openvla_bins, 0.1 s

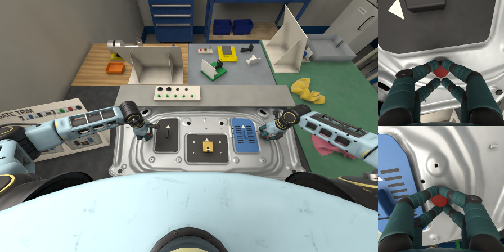R 416 52 688, 0 44 90, 99 12 -6, 0, tips 19 -11 129, 19 4 128, -19 9 131, -19 -4 129. L -226 45 682, -1 44 90, -12 89 -43, 3, tips 20 8 130, 19 -11 130, -19 -8 130, -19 8 130. Base. Head 0 64. Camera 634, 0 -43 -90

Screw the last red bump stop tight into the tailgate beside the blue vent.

128 128 128 128 128 128 53 128 127 128 128 130 128 128 128 128 128 126 128 130 114 126 127 129 116 68 128 128 128 128 128 128 128 128 128 128 128 128 128 128 128 128 128
